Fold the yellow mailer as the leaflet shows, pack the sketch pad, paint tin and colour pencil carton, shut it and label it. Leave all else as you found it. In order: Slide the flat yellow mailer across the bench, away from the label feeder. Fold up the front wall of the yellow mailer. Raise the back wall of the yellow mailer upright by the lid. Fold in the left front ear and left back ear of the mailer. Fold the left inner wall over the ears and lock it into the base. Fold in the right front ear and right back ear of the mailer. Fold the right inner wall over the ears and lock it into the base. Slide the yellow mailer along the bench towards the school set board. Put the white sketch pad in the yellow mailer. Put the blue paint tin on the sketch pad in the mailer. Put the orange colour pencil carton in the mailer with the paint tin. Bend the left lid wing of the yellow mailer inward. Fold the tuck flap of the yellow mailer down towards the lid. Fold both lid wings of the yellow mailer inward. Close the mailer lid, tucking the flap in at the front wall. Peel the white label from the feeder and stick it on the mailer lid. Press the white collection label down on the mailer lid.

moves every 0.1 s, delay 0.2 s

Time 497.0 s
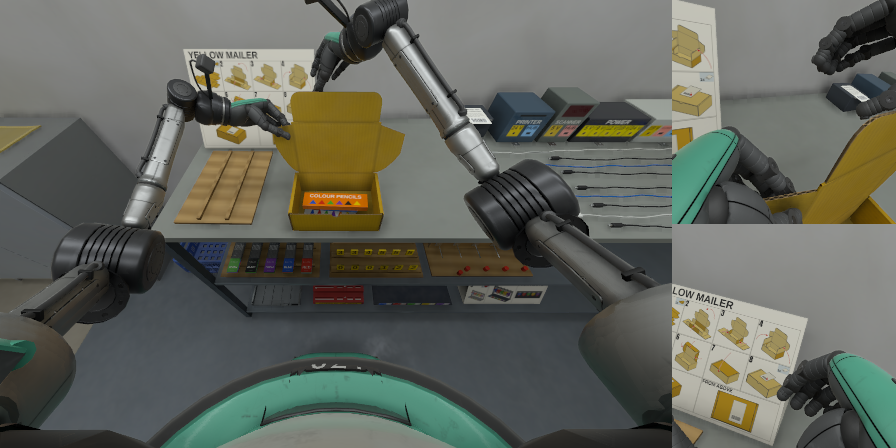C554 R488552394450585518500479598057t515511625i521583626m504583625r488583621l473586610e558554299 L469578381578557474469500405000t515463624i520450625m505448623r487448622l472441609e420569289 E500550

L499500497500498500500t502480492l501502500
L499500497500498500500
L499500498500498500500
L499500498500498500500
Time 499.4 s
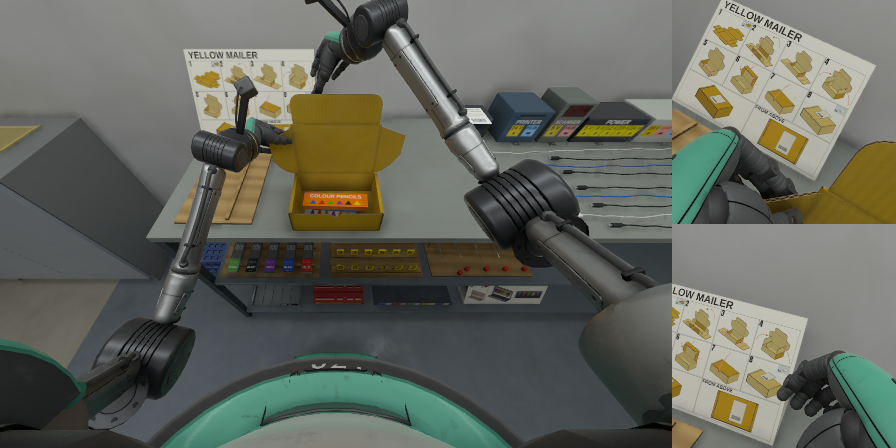C554 R488552394450585518500479598057t515511625i521583626m504583625r488583621l473586610e558554300 L468578375562558554565500424000t515463624i521451625m505448623r487447622l473444608e428594261 E500550

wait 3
L501500500
L502500500
hold
hold
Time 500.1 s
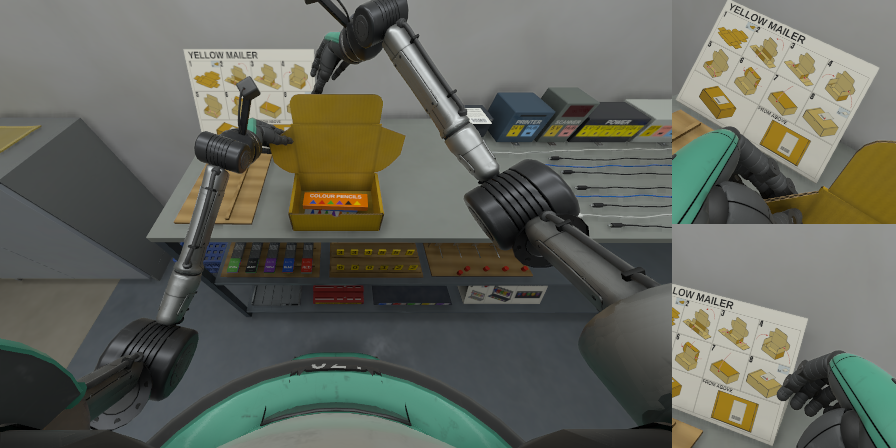C554 R488552394450585518500479598057t515511625i521583626m504583625r488583621l473586610e558554300 L468578375561557554566500425000t515463624i521451625m505448623r487447622l473444608e429594261 E500550

hold
L500500502500508500500t502490497i499506498m500501500r500502499
L499500503500516500500t500501500i500501500m500501500r500501500
L497500504500520500500i500499500m500499500r500499500l500499500
L497501503499520500500t500501500i500499500m500498500r500498500l500498500
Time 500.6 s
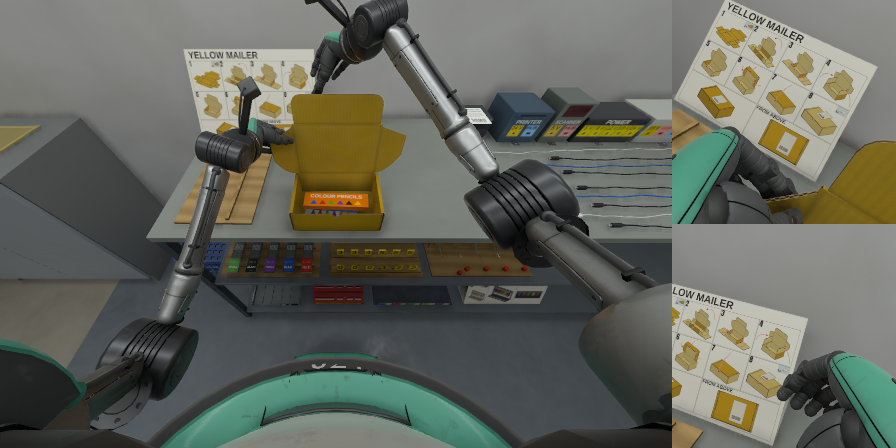C553 R488552394450585518500479598057t515511625i521583626m504583625r488583621l473586610e558554300 L468578375563557552563500423000t515463624i521451625m505448624r487447622l473444608e428594261 E500550

L499500503500520500500t500501500i500497500m500497500r500497500l500497500
L500499503500520500500t500502500i500497500m500497500r500497500l500497500
L501498504500520500500t500508500i500487500m500491501r500488499l500492500
L503497504500519500500m500490501r501491499l500491501
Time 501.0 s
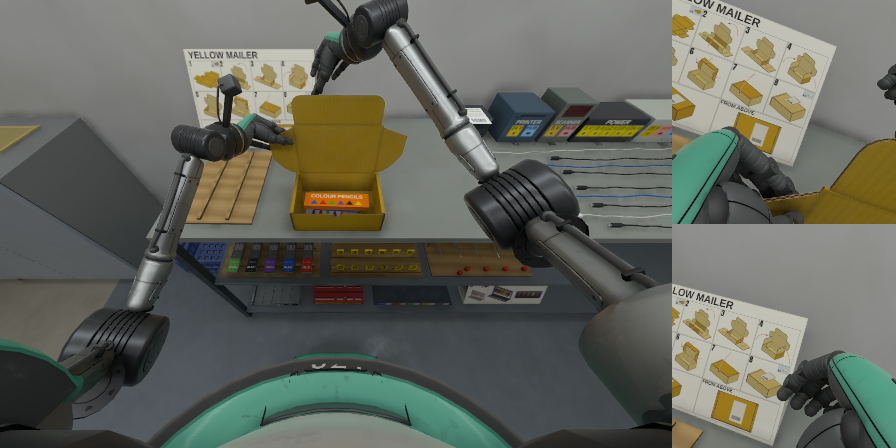C554 R488552394450585518500479598057t515511625i521583626m504583625r488583621l473586610e558554299 L468578376575558532540500408003t515465624i521449625m505446624r487445622l473442608e418589265 E500550

L507497504500517500500t500505500i500489500m500491501r501492499
L512497503500516500500
L517497502500513500500
L520497501500510500500m499499500l500499500
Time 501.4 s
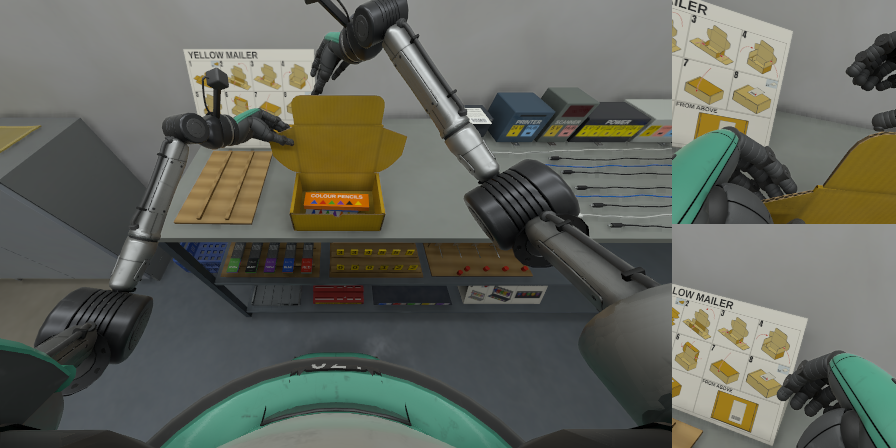C554 R488552394450585518500479598057t515511625i521583626m504583625r488583621l473586610e558554300 L470578376581557511514500401022t515473624i521436625m505436625r487435621l473432609e413583271 E500550

L514498501500506500500
L506499500
hold
hold
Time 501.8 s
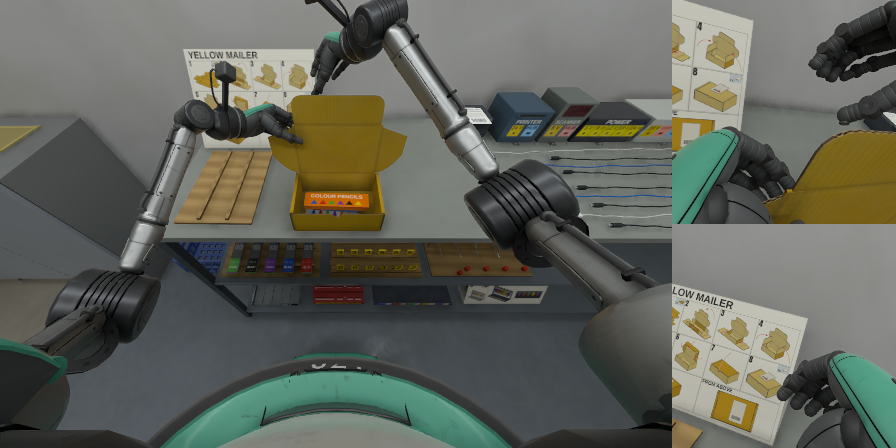C554 R488552394450585518500479598057t515511625i521583626m504583625r488583621l473586610e558554299 L476577377582557499499500400025t515473624i521434625m504434625r488433621l473431609e416581276 E500550

hold
hold
L501499499t500497500i500502500m500502500r500502500l500503500
L502499499t500495500i500504500m500504500r500504500l500505500
Li500504500m500504500l500505500
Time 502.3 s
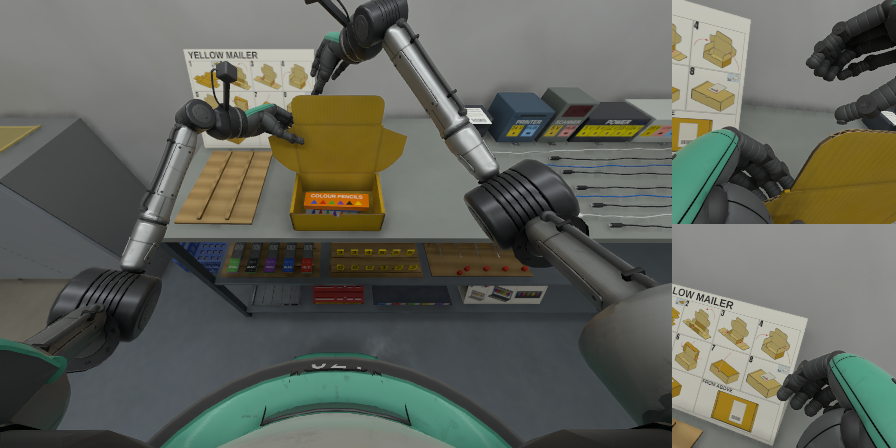C554 R488552394450585518500479598057t515511625i521583626m504583625r488583621l473586610e558554300 L477577377582557499499500400024t515473624i521434625m504434625r488433621l473431609e416581276 E500550

Lt500496500i500505500m500504500r500504500l500505500
L500499499t500496500i500505500m500504500r500504500l500505500
Lt500496500i500505500m500504500r500504500l500506500
Lt500496500i500505500m500504500r500504500l500506500
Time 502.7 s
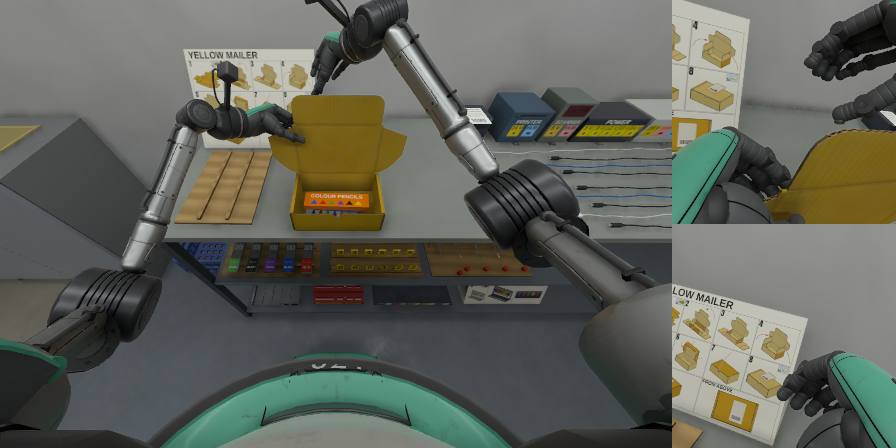C554 R488552394450585518500479598057t515511625i521583626m504583625r488583621l473586610e558554300 L477576376582557499499500400014t515468624i521439625m504439625r488438621l473438609e416581276 E500550

Lt500496500i500505500m500504500r500504500l500506500
L500500500t500496500i500505500m500505500r500504500l500505500
R500499498 Lt500496500i500505500m500505500r500504500
R501499492 L500502500t500496500i500501500m500505500r500504500
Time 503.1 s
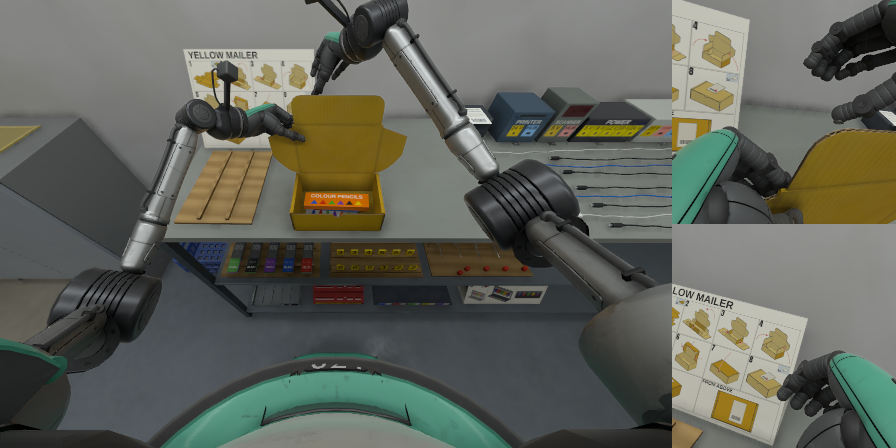C554 R488552394450585518500479598057t515511625i521583626m504583625r488583621l473586610e558554300 L477576376582557499499500400003t515463624i521445626m504444625r488443621l472445610e416581276 E500550

R502499485501501500500e513506496 L500504499t500494498i500504498m500501499r500506500l500503500
R503498481502501500500e517508495 L501506498t502482493i499509496m501503498
R503498480 L501507498t503471486i499515493m501505496r501504498
R502499480501500500500 Lt503470485i499515493m501506497r501506497l501501499
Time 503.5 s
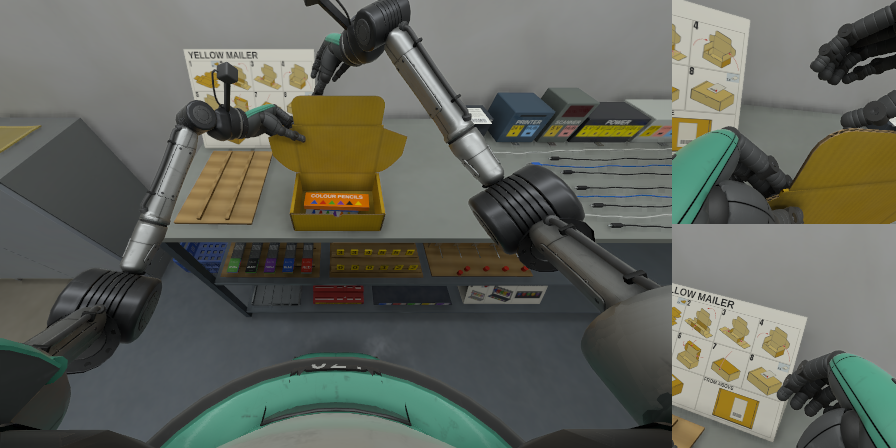C553 R489552390451585520501478598057t515511625i521583626m504583625r488583621l473586610e561556299 L477577376582557499499500400000t516462625i521448625m504447625r487447622l472448610e416581276 E500550

R502499481501500500500 Lt502470485i499516493m500507497l501503499
R501501481503500501500 Lr501505498l500502499
R501503481504500500500t499497500 L500506501m500506497
R500506480505499500500t499495500 Li503514494
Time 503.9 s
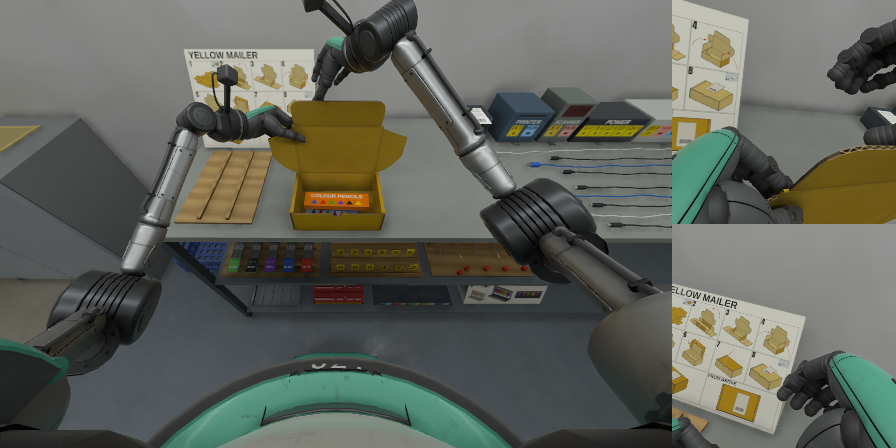C553 R490551383451584522502476597054t516514625i521583626m504583625r488583621l473586610e566559297 L477577376582557499498501400000t516461624i518449625m504448624r487448622l473450609e416581276 E500550

R500507481505499500500
R500509482506500500500t498493499
R500509483507500500500t499492499 Li498512495m501504498r500504498
R500512485507500500500t499490499
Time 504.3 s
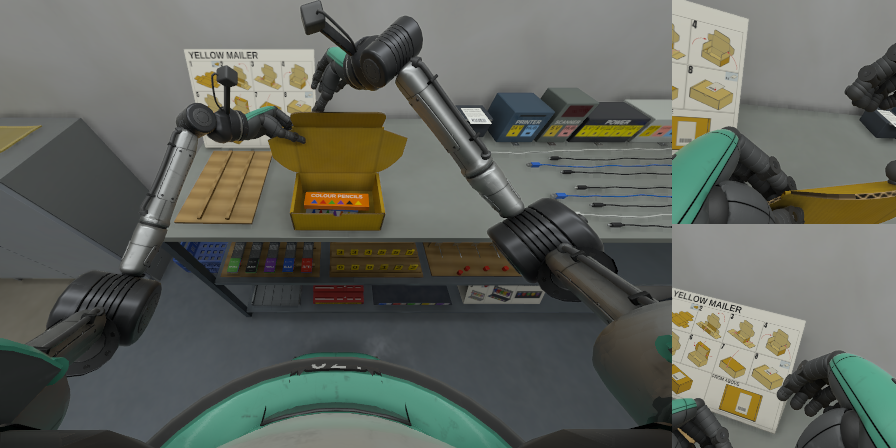C553 R490553375450582528501468595053t515515625i521583626m504583625r488583621l473586610e570565293 L477577376582557499498501400000t517462625i523450625m504449624r488448622l473450609e416581276 E500550

R500515489506500500500t499488500
R500519495502500500500t498487500
R500521502498499500500t498487500
R500522508493499500500t498487500
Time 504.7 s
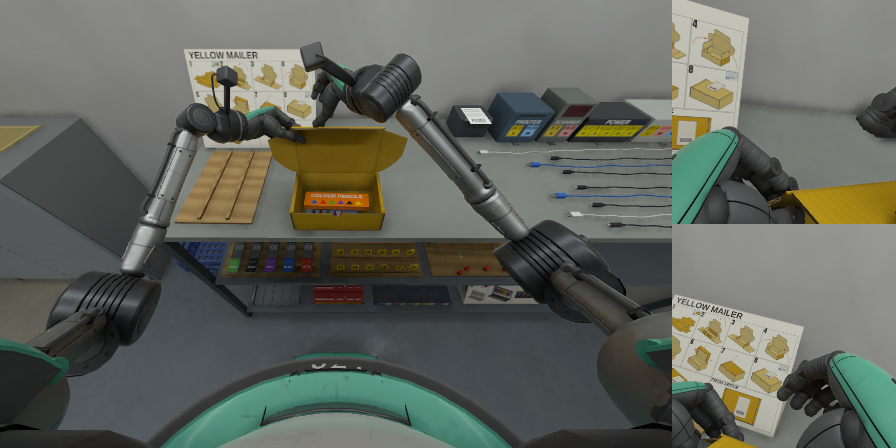C553 R490557370450579536502459591053t516515624i521583626m504583625r488583621l473586610e574571288 L477577376582557499498501400000t517462625i524451625m505448624r488448622l473450609e416581276 E500550

R499522512489500500500t498488500e496495505
R499520513485500499500
R500518513483500499500t498493500 Lt500469485i496512494l501501500
R500512509488500500500t498497500
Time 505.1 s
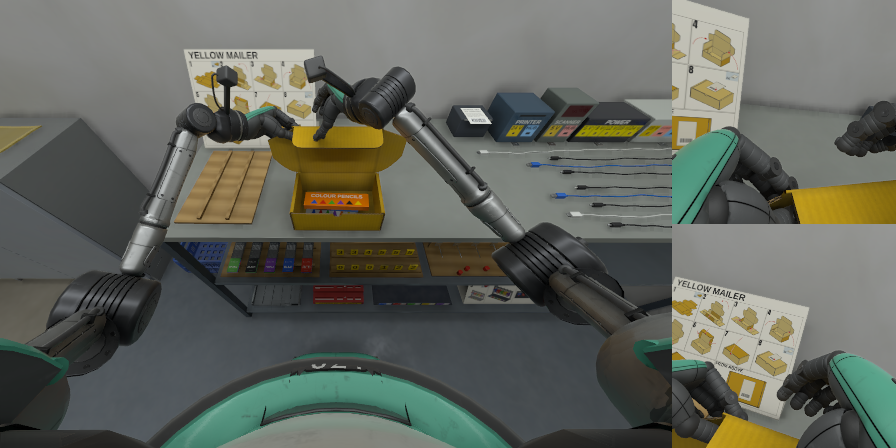C553 R490565372450582527502469595061t515507624i521583626m504583625r488583621l473586610e574572287 L477577376582557499498501400000t517462625i524450625m505448624r488448622l473450609e416581276 E500550

R500506505495500500500t497500500
Rt497502500 Lt499468484i496514493r501505497
R500501501t497503500
Rt497504500
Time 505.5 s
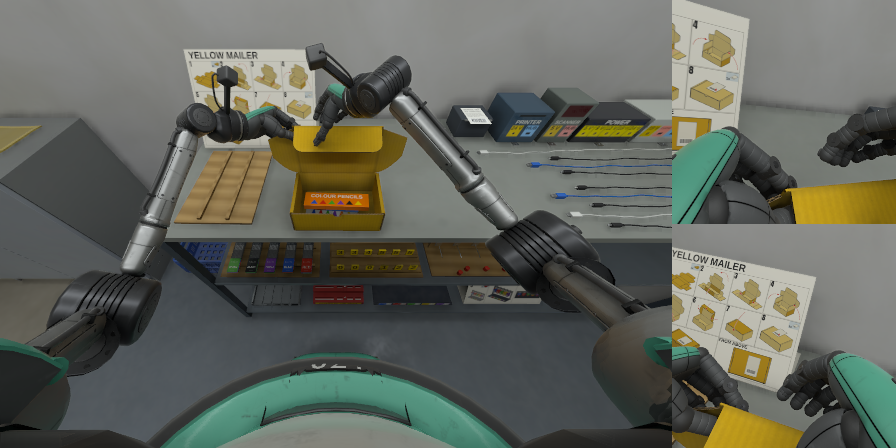C553 R490568374450585515501483599065t516503624i521583626m504583625r488583621l473586610e571569290 L477577376582557499498501400000t517461624i523450625m505448624r488447622l474450609e416581276 E500550

Rt497505500
Rt498502500i500499500m500499500r500499500 Lt500472487i499513494r500504498
R501502502499500500500t499508500i500493500m500494500r500493500l500495500 Lt499487495i500506497m500502499r500502499l500501500
R501504502498500500500t500513500i500488500m500488500r500488500l500489500 Lt500501500i501500500m500500499r501500500l500499500
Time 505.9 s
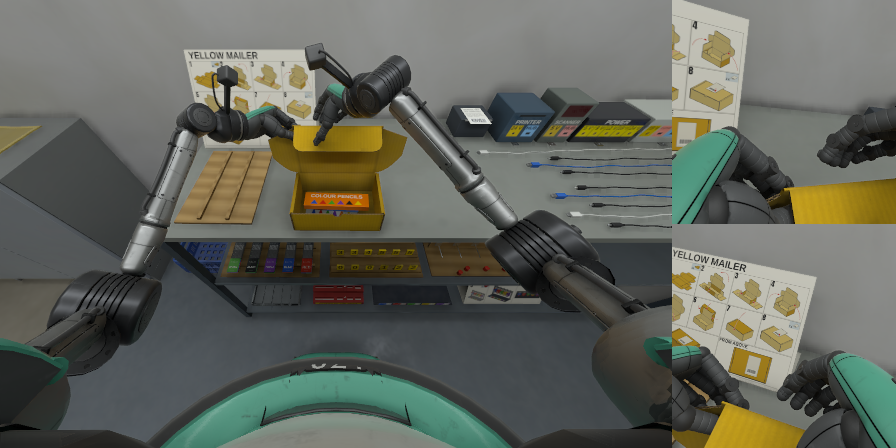C553 R489568374450585515501483599063t515505624i521583626m504583625r488583621l473586610e571569290 L477577376582557499498501400000t516460624i520449625m505447625r488447621l473450609e416581276 E500550

R501504502497500500500t499513500i500488500m500488500r500488500 Lt500501500i501499500m500499500r500499500
R501504502496500500500t499513500i500494500m500493500r500495500l500491499 Lt500502500i500499500m500499500r500498500l499498500
R501504502496501500500t499512500i500495500m500495500r500496500l500497500 L501501501t500502500i499498500m500498500r500498500l499498500
R500504501497501500500t499512500l500496500 L501496503t500504500i499497500m500496500r500496500l500497500
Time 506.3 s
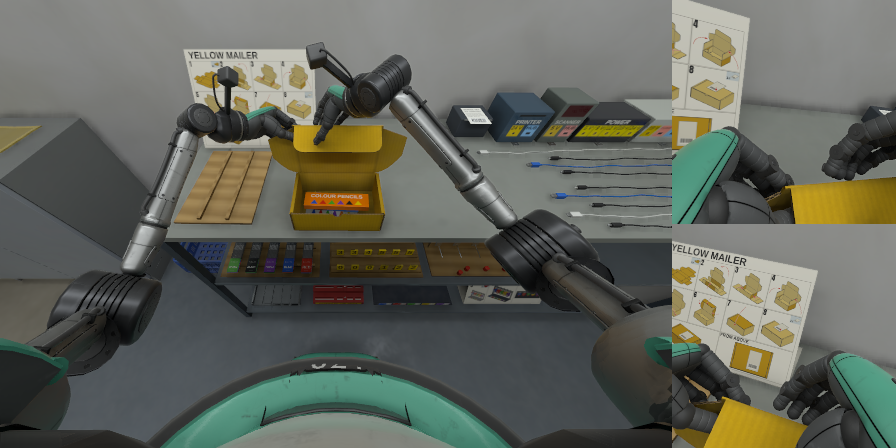C553 R490569373450586512501487599044t516512625i521571626m504571625r488571621l473575610e570568290 L477578376582557499498501400001t517462624i521446626m505446625r488445622l473449609e416581276 E500550

R500505501t498505500m500499500r500497500 L495495503500499500500t499505500i500492500m500493500r500494500l501488500
R500506502t499510498i499493498m500497499r500492500l500491500 L486497502500497500500t499506500i500493499m500495500l500489500
R500508502502500499500t500520496i499488497m500494499 L479500500500496500500t500505501i501496500m500498501
R500507502503500499500t500524494i499487496m500494498r500497499 L477503500500495500500t500502500
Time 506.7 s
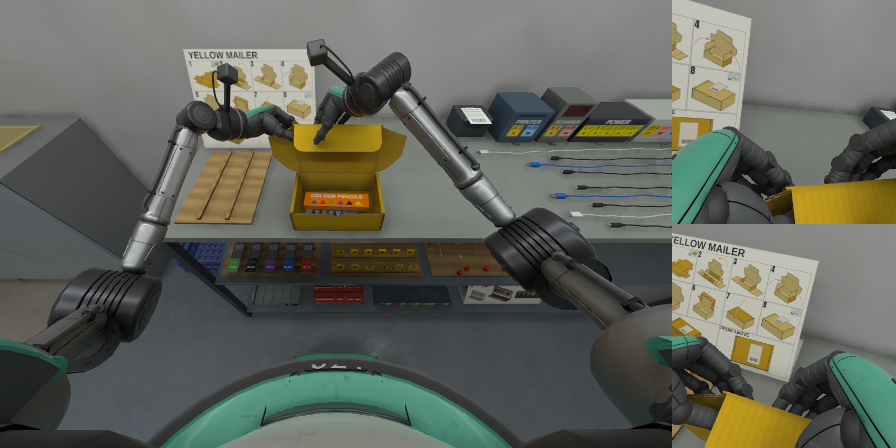C553 R490570373450586509502491600036t517517625i521568626m504568625r488568621l473570609e570568291 L476577377582557500499500400011t515466624i520441625m505440625r488440622l473441610e416581276 E500550

R500508502503500500500t500518495i500491497r500497499 L477503500500496500500t500499500m499500500
R501508502503500500500t499511497i500491498m500495499r500499500l500496500 L478503500500496500500
R501508502t499503500i500494500r500500501 L484502501500497500500
Rt498499501i500496500m500499501
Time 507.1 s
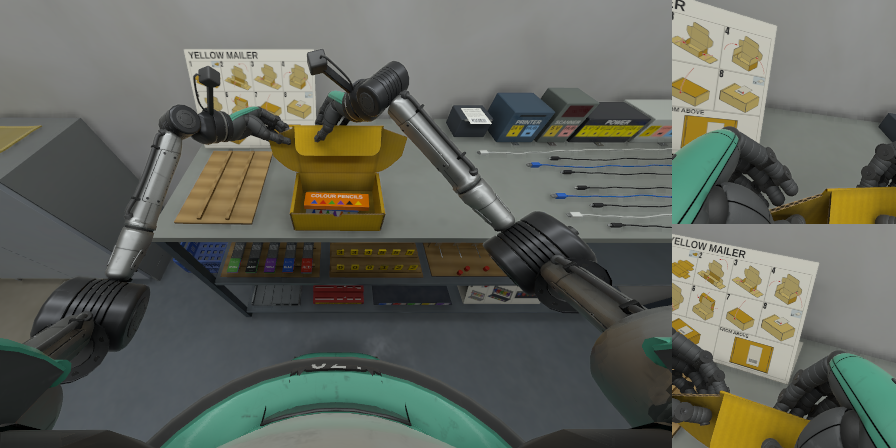C553 R490572374450586511502488599016t517531622i521561624m504562623r488562621l473563609e570569290 L467578377582557505505500400015t515469624i521438626m504439625r488438622l473436610e413581274 E500550

Rt497496501i500499500m500501501 L498500501
Rt497495501m500502501
Rt497495501i499500500
Rm500502501
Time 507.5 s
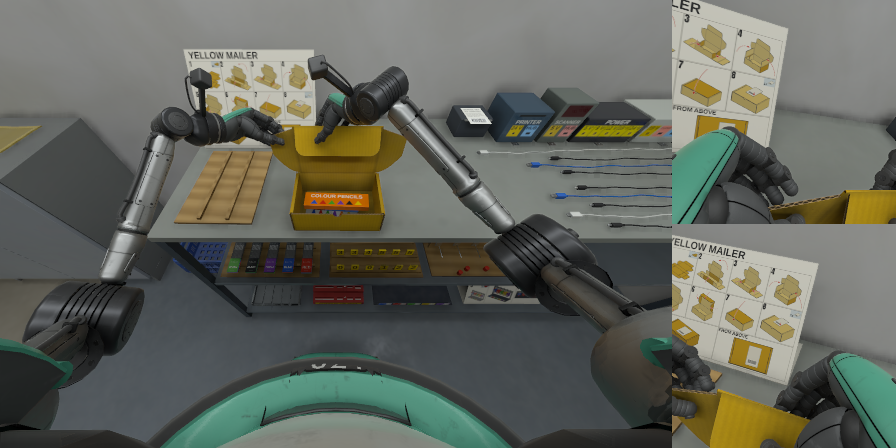C553 R490573374450586512501487599017t517528623i521560625m504561624r488563622l473560609e570570289 L464578377582557506508500400015t515468624i521438626m504439625r488438622l473436610e411581272 E500550

Rt498498500i500501500
hold
Rt498499500
hold
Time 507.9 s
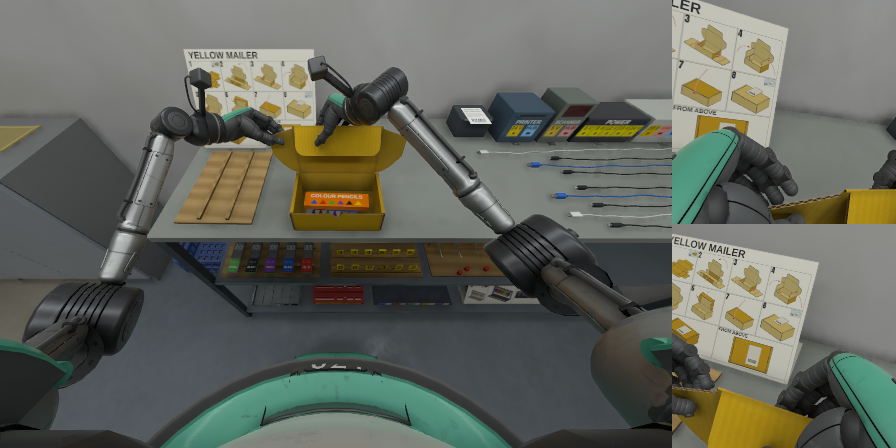C553 R490573374450586512501487599023t517524624i521561625m504563625r488563622l473560609e570570289 L464578377582557506508500400015t515468624i521438626m504439625r488438622l473436610e411581272 E500550

hold
R501488494508500500500
R503475488514501500500i500503500m500503500r500503500l500503500
R508468488516501500500i500507500m500506500r500507500l500507500
R513469493513500500500t499501500i500507500m500508500r500509500l500510500
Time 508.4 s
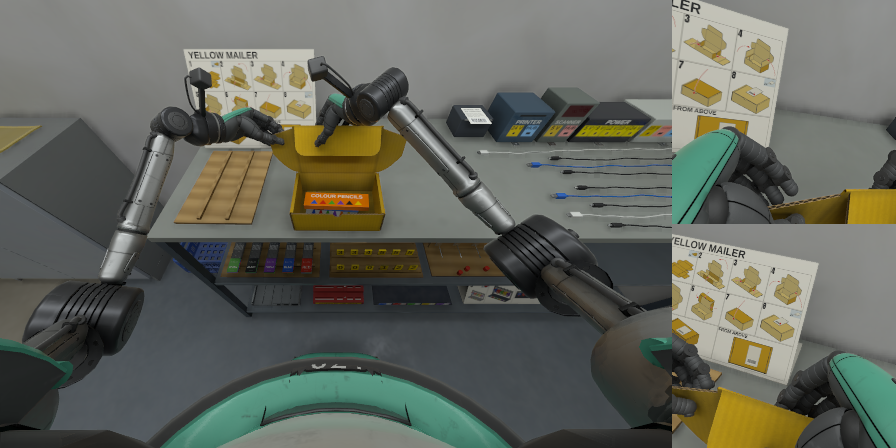C554 R490572373450585515501484599026t516522624i521562625m504563625r488563622l473560610e571570288 L464578377582557506508500400015t515468624i521438626m504439625r488438622l473436610e411581272 E500550

R519473500508500500500i500506500r500506500l500509500
R525478505502500501500l500507499
R539487508495500506500e525491494
R551495509490499512500
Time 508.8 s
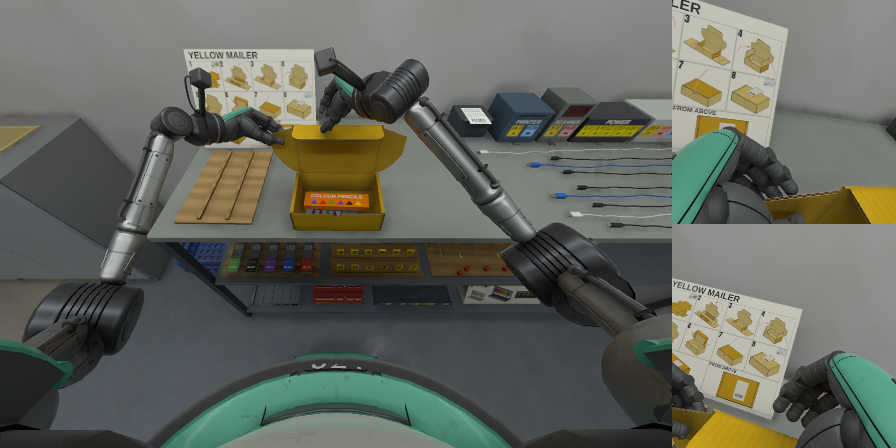C553 R494560371450581530502466594033t515522624i521570625m504571625r488571622l473571610e577571286 L464578377582557506508500400014t515468624i521438626m504439625r488438622l473436610e411581272 E500550

R559500509487499515500 L501500498
R560502509486499516500 L501500497
R557506508487500516500
R553512507488501516500
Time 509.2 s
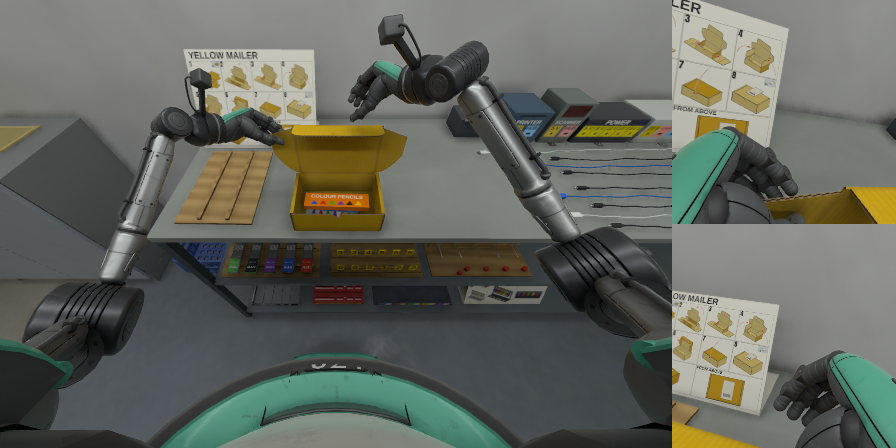C553 R513557373440577521505477597034t515522624i521571625m504572625r487572622l473574609e588568282 L464579377582557506508500400014t515468624i521438626m504439625r488438622l473436610e411582272 E500550

R547522505490501515500 L500500500
R539529503492502514500
R522532501495502510500
R506529501
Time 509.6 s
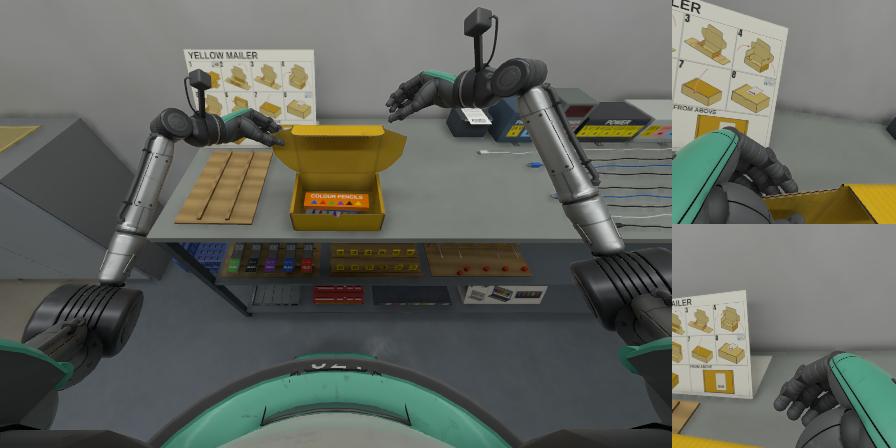C553 R534561376424564510509495599034t515522624i521571625m504572625r487572622l473574609e595569274 L464579377582557506508500400014t515468624i521438626m504439625r488438622l473436610e411582271 E500550

R494527500
R491525500500500500500
R493517500
hold
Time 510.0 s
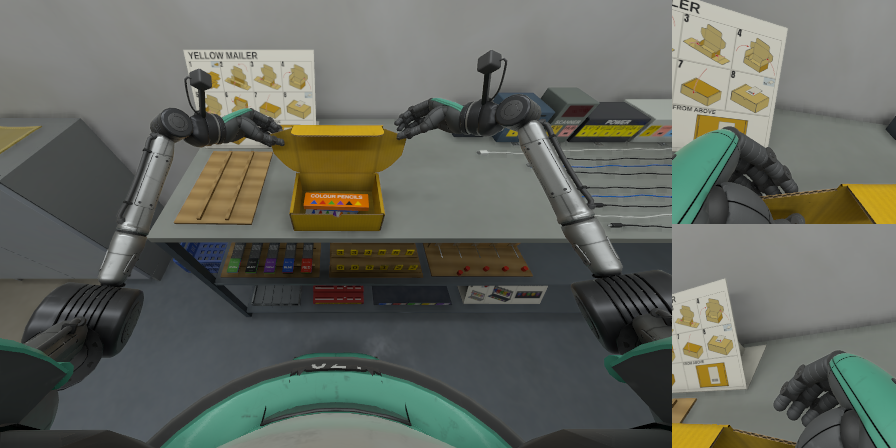C553 R538572376419557509510500599034t515522624i521571625m504572625r487572622l473574609e595574270 L464579377582557506508500400014t515468624i521438626m504439625r488438622l473436610e411582271 E500550

hold
hold
hold
hold
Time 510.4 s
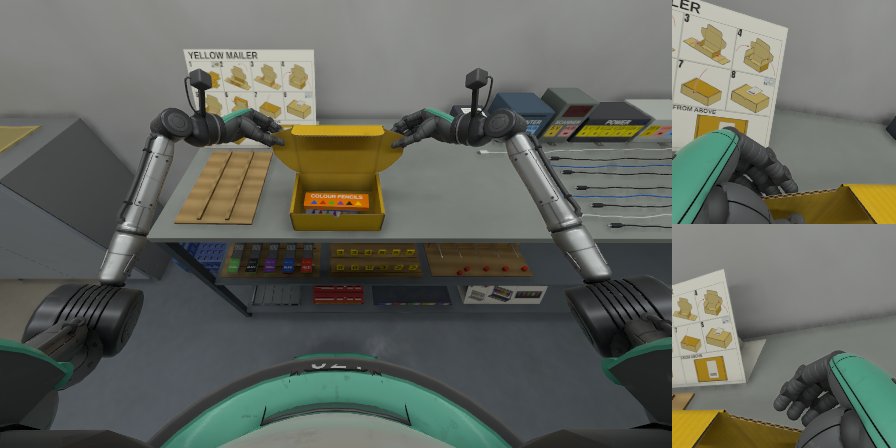C553 R537577376418557509510500599034t515522624i521571625m504572625r487572622l473574609e594576269 L464579377582557506508500400014t515468624i521438626m504439625r488438622l473436610e411582271 E500550

hold
L499499499
hold
hold
L500500500
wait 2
R500500498t500506500i500496500m500495500r500495500l500494500 L501500499t500495500i500505500m500504500r500505500l500506500
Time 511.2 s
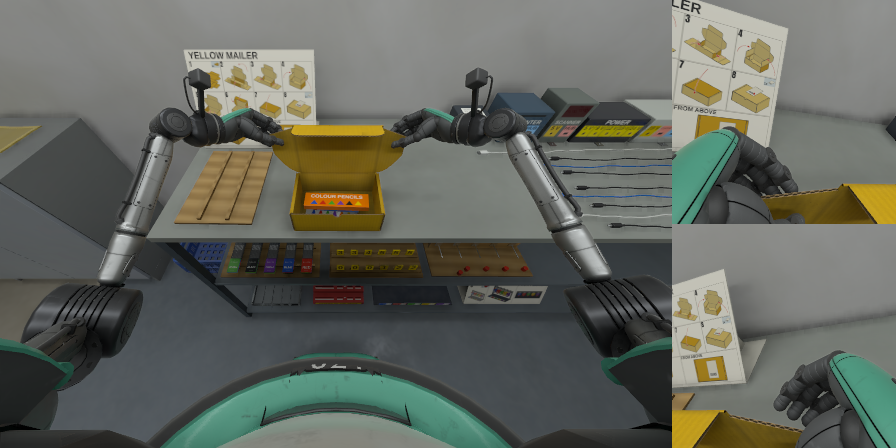C553 R537577376418557509510500599034t515522624i521571625m504572625r487572622l473574609e594576269 L463578377582557506508500400014t515468624i521438626m504439625r488438622l473436610e411582271 E500550

R500500496 L501500498500501500500
Rt500505500i500496500m500495500r500495500 Lt500495500i500506500m500504500r500505500l500506500
Rt500504500i500496500m500495500r500495500l500495500 L500500499t500495500i500506500m500505500r500505500l500506500
Rt500504500i500496500m500495500r500495500l500495500 Lt500496500i500506500r500505500l500505500
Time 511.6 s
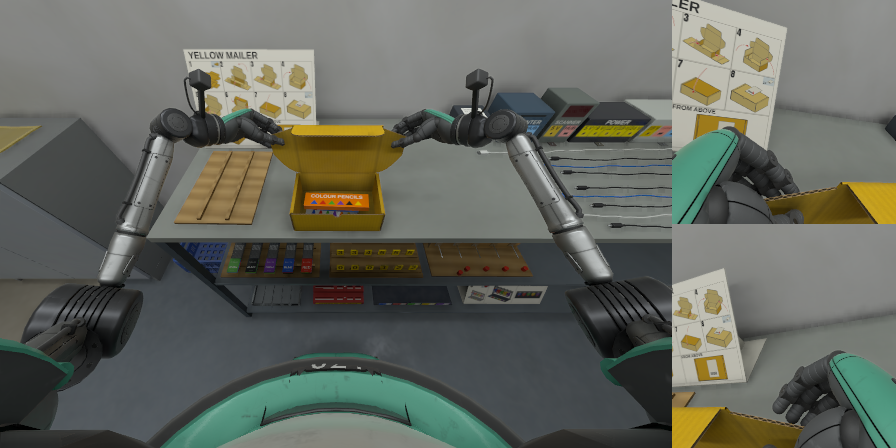C553 R537577375418557509510500599026t515527624i521568625m504567625r488567622l473569609e595576268 L464579376582557506507500400006t515464624i521443626m504442625r488442622l473441610e411582271 E500550

Rt500504500i500496500m500495500r500495500 Lm500505500r500501500
Rt500504500i500496500m500495500r500495500l500496500 Lt500496499i500503499m501500500r500501499l500504500
Rt500504500i500496500m500495500r500495500l500496500 Lt501489496i499506497m501501499r500502499
Rt500504500i500496500m500495500r500495500l500496500 Lt501483493i499508496m500502498
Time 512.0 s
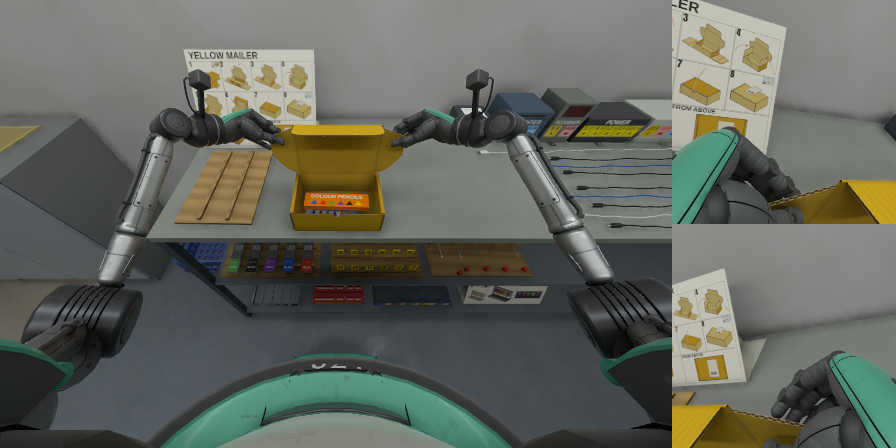C553 R537577375418557509510500599016t515531624i521563625m504561625r487561622l473564609e595576268 L464579376582557506507500400000t515462625i521447626m504446626r488445622l473447610e411582271 E500550

R500499499500502500500t500504500i500496500m500494500r500495500l500496500 L500500499500499500500t502482493i499510496m500504498r500502499
R500500498500508501500t500504500i500496500m500494500r500494500l500496500 L500500497500492499500r500503499l500501499
R499500495500516502500t500504500i500496500m500495500r500495500l500496500 L500501495500484498500
R499500493500520502500t500501500i500495500m500499499r500499499l500496500 L501501494501480497500
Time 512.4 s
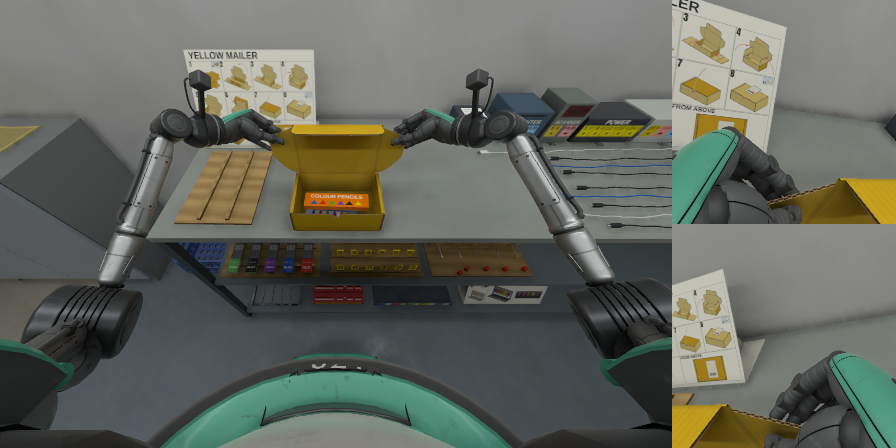C554 R537577375419557510512500599005t515536624i521558625m504555626r487555622l473559609e595576268 L464579376582557507508500400000t515460624i521447626m504446625r487446622l473449610e410582271 E500550

R498500493501521502500t500500499i500495500l500496500 L501500494501480497500r501503499
R498500494501520503500t500503499i500499500m501497499r500498499l500496500 L502501494501480496500
R498500494502520504500t500510498i500498499m501495499r500498499l500495500 L502501494501479495500
R497501492503520506500t501516495i500496497m501494498r501497499 L503501492503480494500
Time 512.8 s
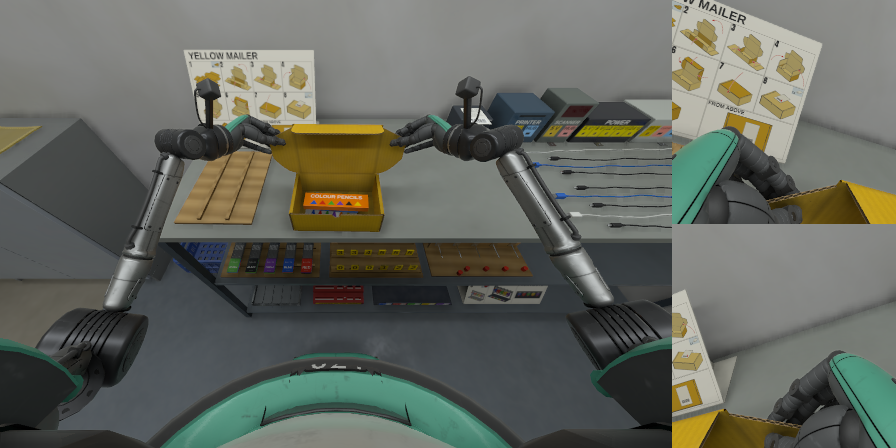C553 R537577374423555532538500592002t515536625i521552625m504553625r487554622l473553609e595580262 L464579375579555529534501406000t516460624i522448626m504446625r487446622l473450609e412587264 E500550

R496502490504520507500t502520493i499494497m500494497r501496499 L504501490504481493500
R494502489505519508500r501496498 L505502489505482492500e531518475
R492502489506518508500m500493497 L507502489506482491500e527514475
R489503489506518508500l502499500 L510502489507482491500e527511476
